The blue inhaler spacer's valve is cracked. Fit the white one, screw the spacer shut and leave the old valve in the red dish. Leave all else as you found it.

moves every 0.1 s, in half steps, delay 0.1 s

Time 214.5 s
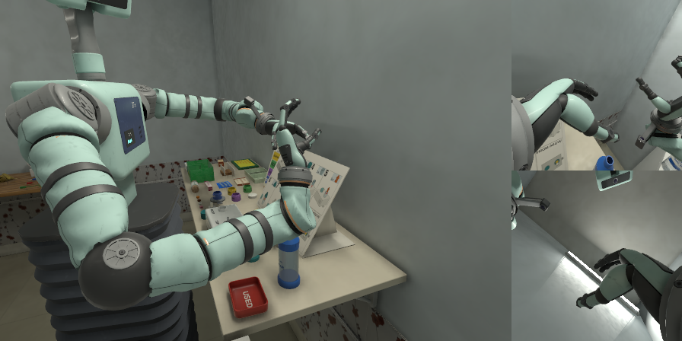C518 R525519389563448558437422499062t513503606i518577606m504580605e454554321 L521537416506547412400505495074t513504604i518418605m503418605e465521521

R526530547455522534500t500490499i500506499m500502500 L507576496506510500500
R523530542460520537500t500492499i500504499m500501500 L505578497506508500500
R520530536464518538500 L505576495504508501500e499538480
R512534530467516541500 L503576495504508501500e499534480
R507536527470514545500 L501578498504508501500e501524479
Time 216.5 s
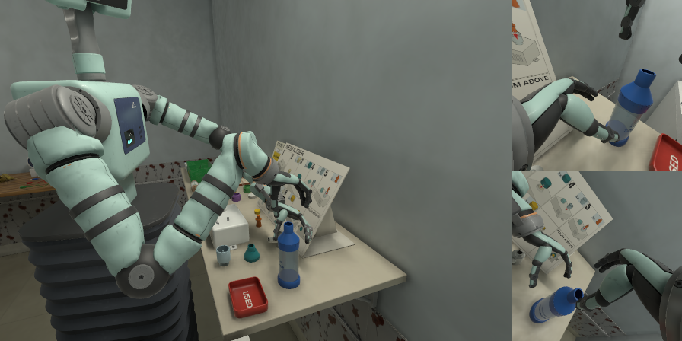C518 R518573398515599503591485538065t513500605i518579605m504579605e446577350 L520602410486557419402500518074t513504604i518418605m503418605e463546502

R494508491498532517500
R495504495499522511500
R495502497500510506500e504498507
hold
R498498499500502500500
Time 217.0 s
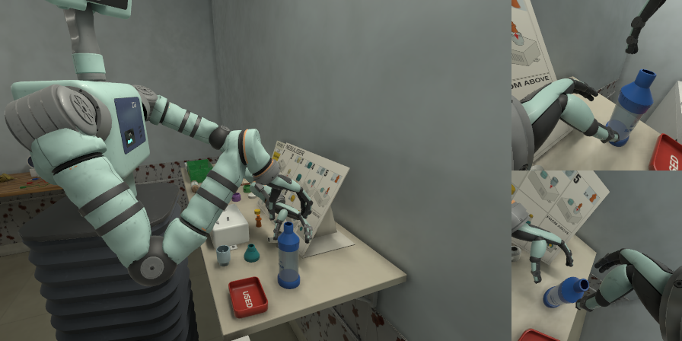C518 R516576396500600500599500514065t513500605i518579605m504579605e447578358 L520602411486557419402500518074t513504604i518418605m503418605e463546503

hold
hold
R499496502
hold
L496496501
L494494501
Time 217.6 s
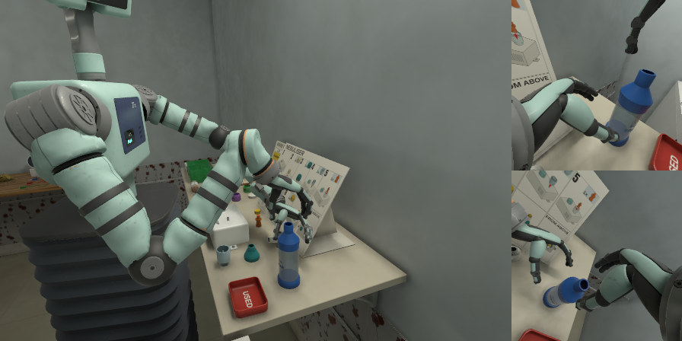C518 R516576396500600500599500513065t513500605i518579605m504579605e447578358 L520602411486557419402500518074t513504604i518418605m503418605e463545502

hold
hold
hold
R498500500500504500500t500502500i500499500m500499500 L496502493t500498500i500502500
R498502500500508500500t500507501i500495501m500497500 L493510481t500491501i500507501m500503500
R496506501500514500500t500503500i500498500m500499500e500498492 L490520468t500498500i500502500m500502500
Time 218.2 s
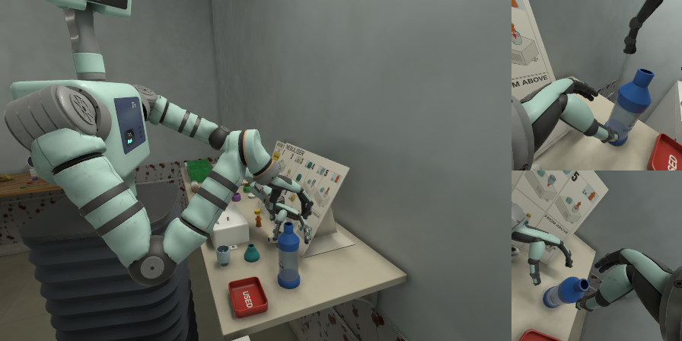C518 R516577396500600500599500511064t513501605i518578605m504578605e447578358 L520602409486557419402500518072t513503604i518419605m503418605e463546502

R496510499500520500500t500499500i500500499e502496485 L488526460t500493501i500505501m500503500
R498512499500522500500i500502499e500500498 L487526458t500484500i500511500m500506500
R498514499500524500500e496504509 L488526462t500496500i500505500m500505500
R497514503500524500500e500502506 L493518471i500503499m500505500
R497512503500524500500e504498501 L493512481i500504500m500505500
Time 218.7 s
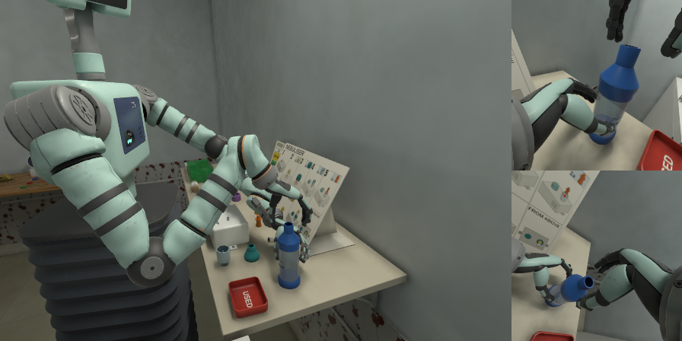C518 R516581395500600501600500491063t513502605i518577605m504577605e446578358 L517610399485557419402500518052t513491605i518429606m504424605e461553492

R499512502498524500500e501498506 L495506489m500505500
R499514502498524500500e501498506 L497502497t500502500i500502500m500505500
R497514503500524498500e504498501 Li500498500m500505500
R496512501500524498500e506498500 Lm500505500
R498512500500524500500e507498504 L498496500t500502500m500505500
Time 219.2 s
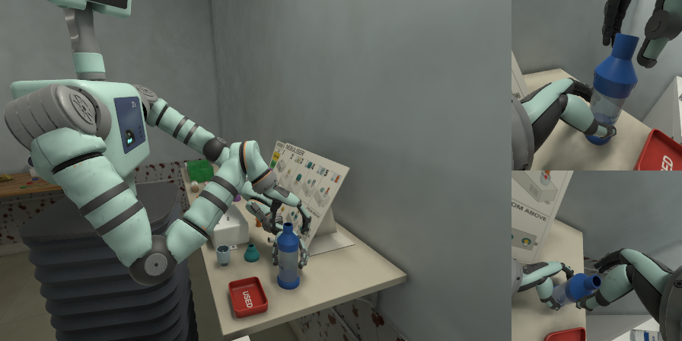C518 R516585396500600500595500468063t513502605i518577605m504577605e446578359 L517612397486557419402500518052t513495605i518430605m504431605e460554488

R498510500500522500500e502498510 Lm500505500
R498506500500516500500 Lm500505500
R496502501500510500500 Lt500496500i500503500m500501500
Lt501482499i500511499m500504499
L496498499t502469496i499519497m500508497
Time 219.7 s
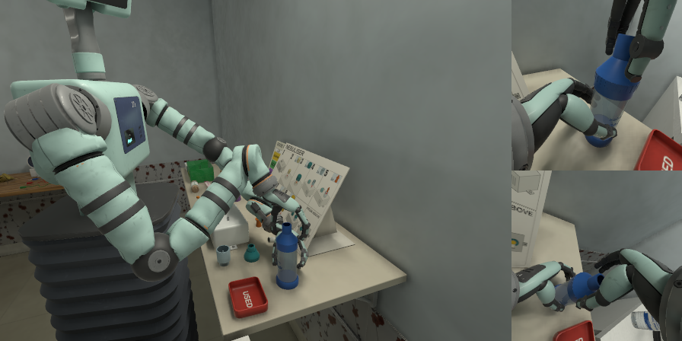C518 R516588396500600500589500454063t513502605i518577605m504577605e446578362 L517611397486557419402500518052t513497605i518430606m504436605e460554488

Lt502468494i499519496m500511496
L498498500t502467492i499521495m500516495
Lm500516496
L498500500
hold
hold
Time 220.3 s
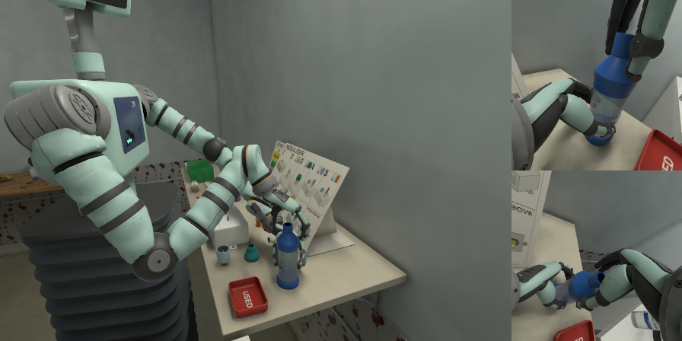C518 R516588396500600500589500454063t513502605i518577605m504577605e446578362 L517612396486557419402501518045t513493605i517435605m503436605e460554487

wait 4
R498496500
Lt501467493i500519496m501514496
hold
R498496500
hold
R496502501
R496512499
R495516497t500501500i500498501m500499500
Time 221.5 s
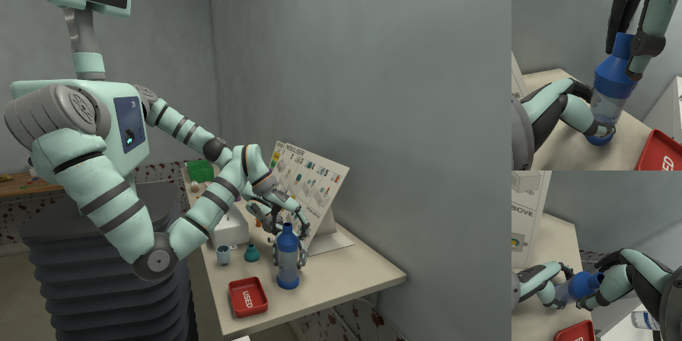C518 R516588396500600500589500454063t513502605i518577605m504577605e446578362 L517612397486557419402501518045t513493605i518435605m504436605e460554487

R498516499t500505500i500495501m500498500
R498514500t500503500i500494500m500495500
R498508500t500503500i500497500m500495500
R498502500t500503500i500497500m500495500
Ri500495500m500495500
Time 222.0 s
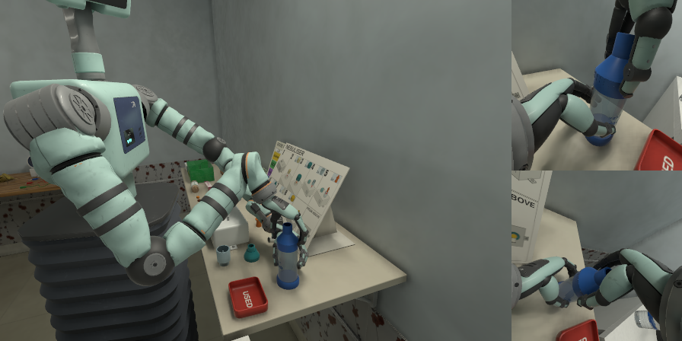C518 R516592395500600500589500454056t513505605i518572605m504573605e445579359 L517612397486557419402501518045t513493605i518435605m504436605e460554487

R498498500t500503500i500496500m500495500
Rt500503500i500501500m500499500
Rt500503500m500501500
Rt500508499i500494499m500497499
R498498500500474500500t501518498i500486499m500492499
R499496502500430500500t502526495i499480497m500488498e520466394
R498496500500402500500i499482498 Lt500466493
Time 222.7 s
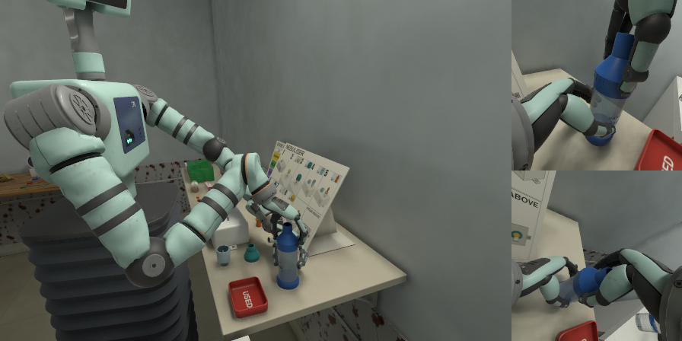C518 R516593395500600500592500461048t514509605i518570605m503570605e445578356 L517612397486557419402501518045t513493605i518435605m504436605e460554487

R496498499502392501500t499528494i499480497m501488498
R496496499502390501500
R497496503502390501500t500527494
R497496503500388502500i500481497e524442448
R497496503502390500500
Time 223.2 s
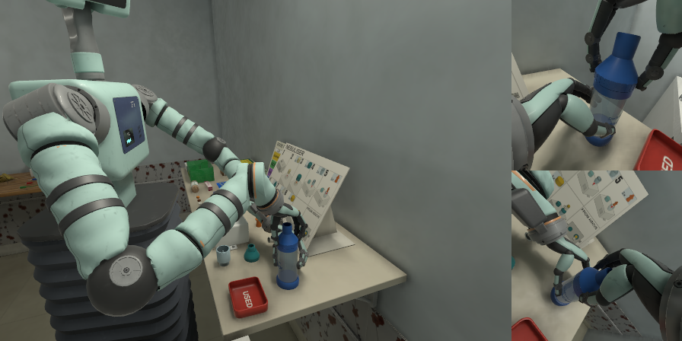C518 R515593395500600499583501555047t512510605i518569605m503569605e451561326 L517612396486557419402500518045t512494605i518436605m504436605e460554487

R498496500502392501500e539464500
R498496500500392502500
R497496503500390500500
R497496503500390500500
R497496503500390500500
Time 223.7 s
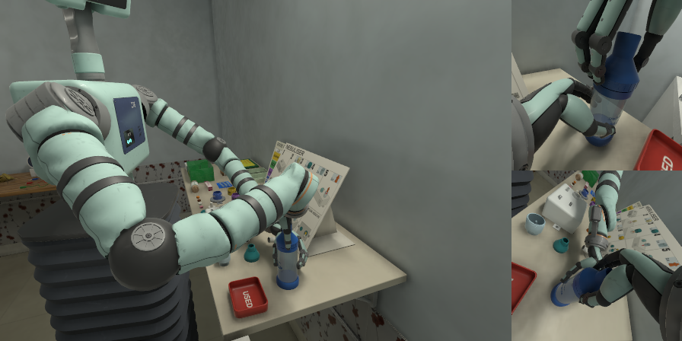C518 R515593395500600499505501600047t511509604i519568605m503568605e463551327 L517612396486557419402500518045t512494605i518436605m504436605e460554488

R496496501500390500500
R496496501498390500500
R497496503498392500500t504529494
R497496503498416500500t502515499i499491499m500494499
R497496503498458499500t499500500i500501500m500501500
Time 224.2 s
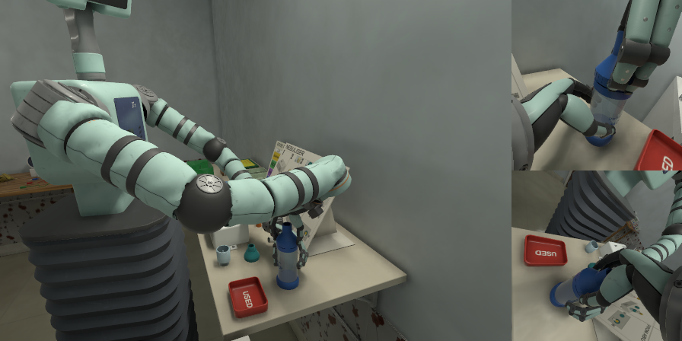C518 R515592395500600501411500546047t512509604i519568605m503568605e478542346 L517612396486557419402500518045t512494605i518436605m504436605e460554488

Rt499499500 L496498501
Rt498499500i500502500m500502500
R498498499500502500500t499499500i500502500m500503500
Rt499499500i500503500m500503500
R499496502498526500500t500494500i500507500m500507500
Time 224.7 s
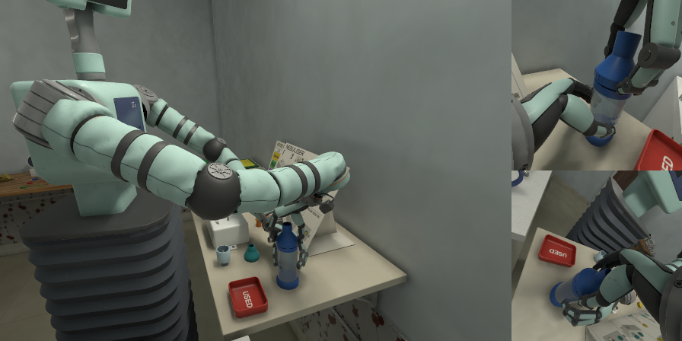C518 R515592395500600500404500529052t512505605i519570605m503570605e480541349 L517612396486557419402500518045t512494605i518436605m504436605e460554488

R497496503498570500500t501496500e473526459
R496498501500600500500i499504500
R498498499502608500500t501500500
R498498500502610500500m501501500
R499498502500610500500
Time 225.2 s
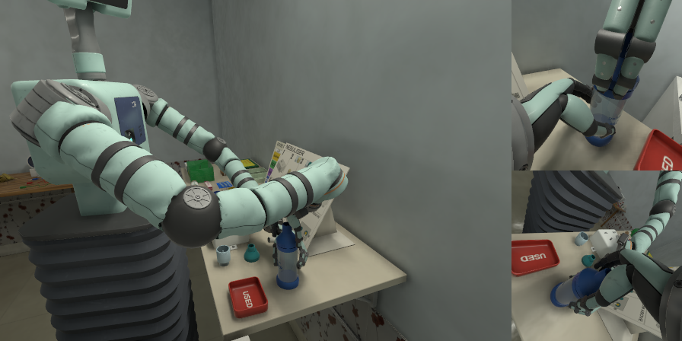C518 R515592395500600499442500581063t512501605i518577606m503576605e472547337 L517612396486557419402500518045t512494605i518436605m504436605e460554488

R499498502500610500500
R499498502501610498500e443524453
R499496502501608498500
R497496503501608498500e459530486
R497496505501608498500 Lt502466493
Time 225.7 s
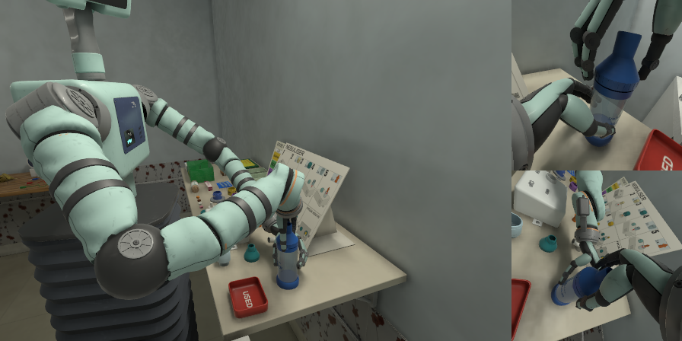C518 R515592395499600499541501591063t513501605i518577605m504577605e457553322 L517612396486557419402500518045t512494605i518436605m504436605e460554488

R499496504501610498500
R501496504500610498500e486558557
R500498502500610498500
R498498500500610498500t500504500i500496500m500495500
R498496500498608500500
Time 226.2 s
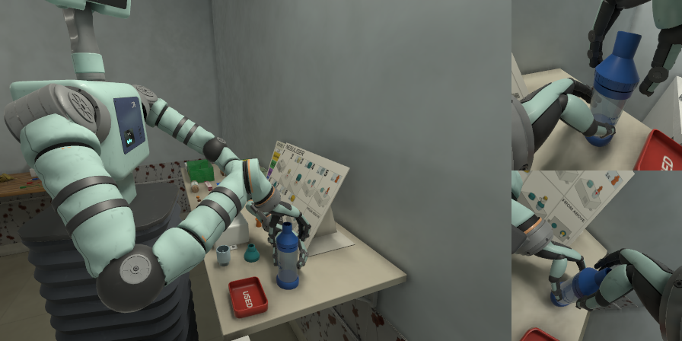C518 R516592395500600501599500512063t513501605i518577605m504577605e451566333 L517612396486557419402500518045t512494605i518436605m504436605e460554488

R497496503498584500500i500496500
R495498503496540499500t500504500i500496500m500495500
R494500501496510499500t500504500i500496500m500495500
Rt500504500i500496500m500495500
Rt500499500i500499500m499500500
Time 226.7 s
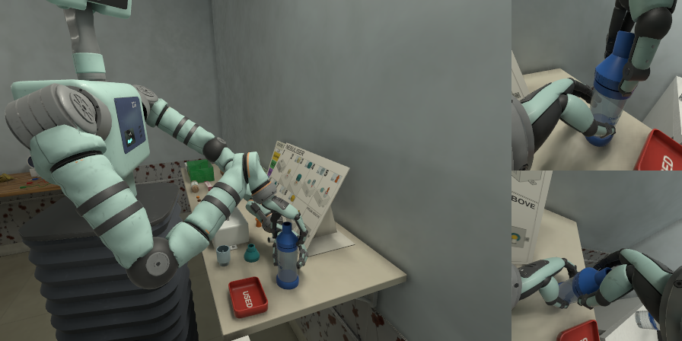C518 R516592395500600500589500454052t513506605i518571605m504570606e448577354 L517612397486557419402500518045t512494605i518436605m504436605e460554487

Rt500509499i500494499m500497499
Rt501520498i500488499m500493499
Rt501526496i499484498m500491498
R498496500t501523496
R498496500500498500500t502524496i499483498m500490498
R498496500500490500500
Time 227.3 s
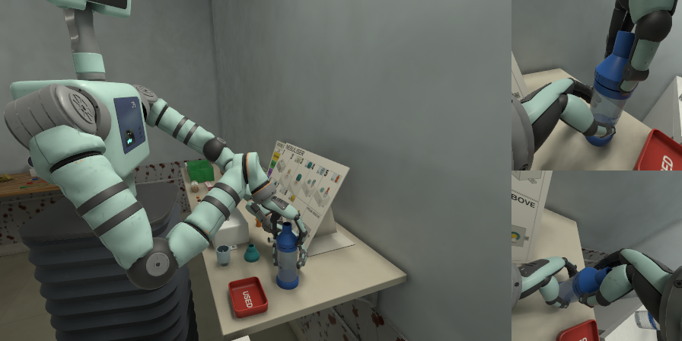C518 R515592395500600500589500455047t512509605i517569605m503569605e448577354 L517612396486557419402500518045t512494605i518436605m504436605e460554488

R500496502500454500500t502523496i500484498
R499496502500416500500
R496498499500396502500
R496498499500390502500
R496496501502390501500
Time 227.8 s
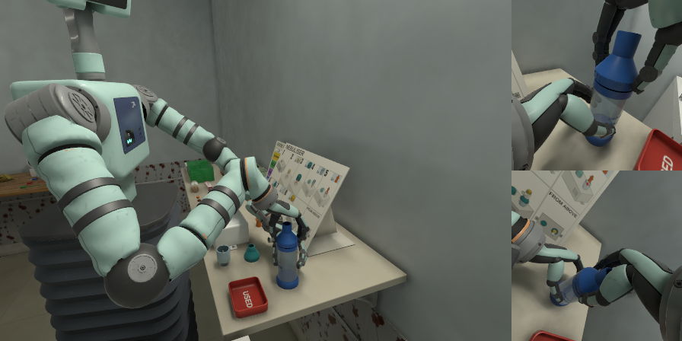C518 R515592396500600499600500507047t513509605i518569605m503568605e452567334 L517612397486557419402500518045t513494605i518436605m504436605e460554488

R497496503502390501500
R497496503502390501500
R498496500502390501500e531460492
R498496500502392501500
R499496502500392500500
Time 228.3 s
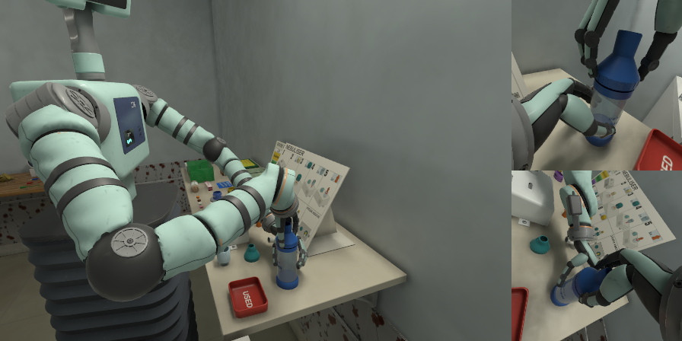C518 R515592395500600500535501594047t513509605i518569605m503568605e457551321 L517612396486557419402500518045t513494605i518436605m504436605e460554488

R497496503500390500500
R497496503500390500500
R497496503500390500500
R497496503500390500500t500523496
R496496501498390500500 Lt503465493
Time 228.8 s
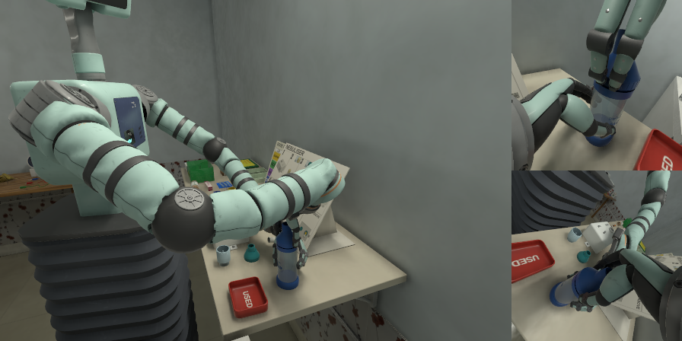C518 R515592395500600501437500578047t513509605i518568605m503568605e472545335 L517612396486557419402500518045t513494605i518436605m504436605e460554488

R496496501498400500500t500518498i499489499m501494499
R497496503498436499500t501506500i500496500m500498500
R496496501498476499500t501500500i500501500m500501500
Rt500499500i500501500m500501500
Rt500499500i500502500m500502500
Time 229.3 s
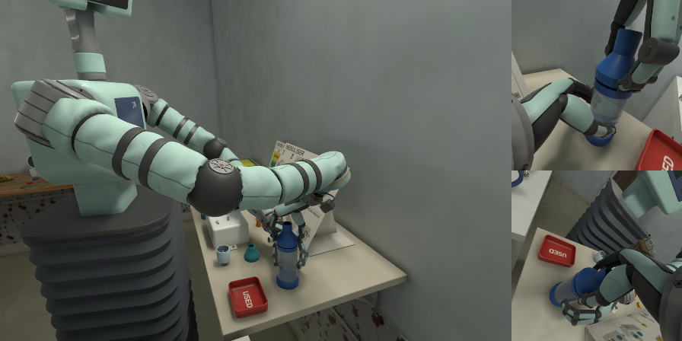C518 R515592395500600500404500529049t513507605i518569606m503569605e481539349 L517612397486557419402501518045t513494605i518436605m504436605e460554488

R496498501500502500500t500498500i500503500m500503500
R497498503500510500500t500495500i500506500m500506500
R497498503500548500500t500495500m500506500
R497496503500588500500t500497500i500504500
R498496499500606500500e453534427
